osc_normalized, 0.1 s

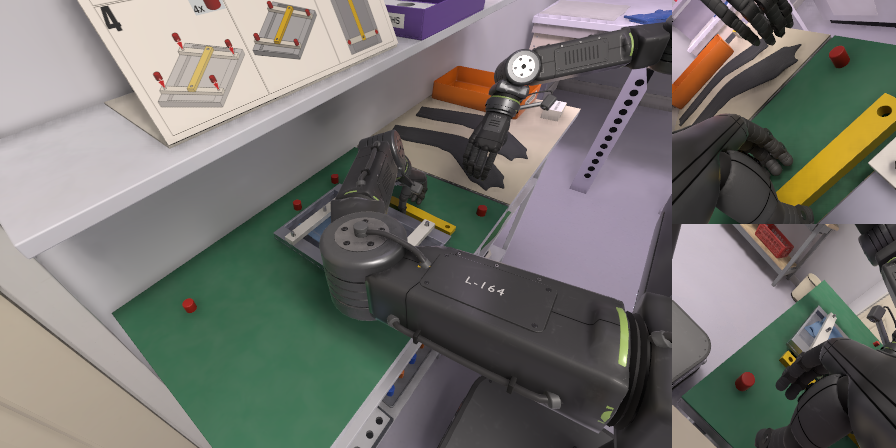R 399 -238 83, 0 0 -100, -10 99 0, 36, tips 12 15 105, 17 64 105, 4 63 105, -11 64 103, -24 65 92. L 504 -109 18, 0 0 -100, 9 100 0, 38, tips 12 -14 105, 18 -65 106, 3 -65 105, -10 -65 102, -24 -67 92. Base. Camera 234 429 522, 50 -53 -69, -76 -65 -6

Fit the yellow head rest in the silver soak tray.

[0.000, 0.000, 0.000, 0.000, 0.000, 0.000, 0.09, 0.000, 0.000, 0.000, 0.000, 0.000, 0.000, 0.000, 0.000, 0.000, 0.000, 0.000, 0.000, 0.000, 0.000, 0.000, 0.001, 0.002, -0.004, 0.000, 0.000, 0.000, 0.05, 0.000, 0.000, 0.000, 0.000, 0.000, 0.000, 0.000, 0.000, 0.000, 0.000, 0.000, 0.000, 0.000, 0.000, 0.000, 0.000, 0.000, 0.000]
